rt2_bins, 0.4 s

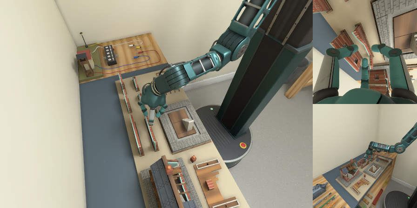R 574 37 107, 18 8 -98, -50 86 -3, 40, tips 0 -28 153, 24 14 153, -24 14 153. Base. Camera 707 403 705, -24 -55 -80, -90 44 -4

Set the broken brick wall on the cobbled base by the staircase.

0 141 113 117 137 146 105 186 128 128 128 128 128 128 128 128 128 128 128 128
